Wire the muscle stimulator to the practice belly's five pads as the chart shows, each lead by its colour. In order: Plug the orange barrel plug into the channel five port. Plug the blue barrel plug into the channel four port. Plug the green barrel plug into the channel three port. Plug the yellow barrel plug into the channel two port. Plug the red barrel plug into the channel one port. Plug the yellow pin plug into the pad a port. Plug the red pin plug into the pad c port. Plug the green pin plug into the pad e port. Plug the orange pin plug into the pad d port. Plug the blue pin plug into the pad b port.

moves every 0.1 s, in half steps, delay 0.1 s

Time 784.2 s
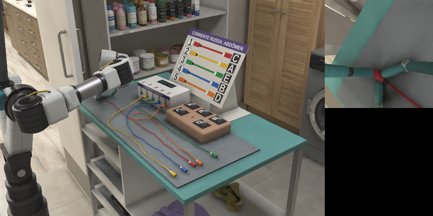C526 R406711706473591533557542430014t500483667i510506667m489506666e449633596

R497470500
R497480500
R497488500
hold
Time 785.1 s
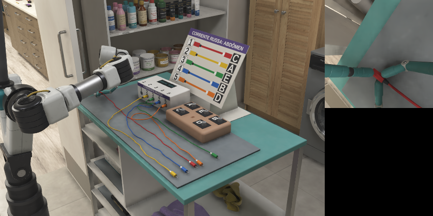C526 R406706706474591533556543429014t500484666i510505666m489506666e449631596

R513468490508526500500
R525466486510536499500i488494494
R533470482511540497500i488495494m511495494
R542480477513542499500
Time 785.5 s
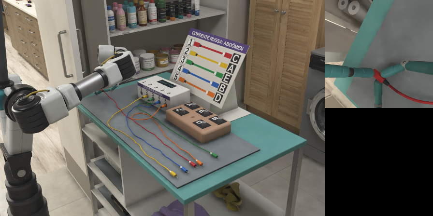C526 R409702705479589541546546424013t500484666i510505666m489505666e452626592

R547488473513544499500
R552494470513546499500
R552494470514546497500e504434465
R551494472516546499500e496430467
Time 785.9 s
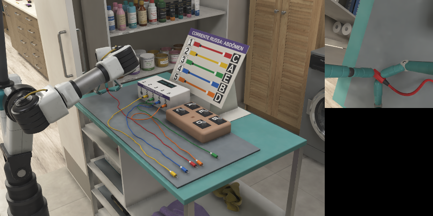C526 R418700701492585551526551418013t500484666i510505666m489505666e456616585

R551494472516544499500e487430476
R551496475514544500500e477432486
R551496475513546499500e470434493
R549496476513546499500e463438500
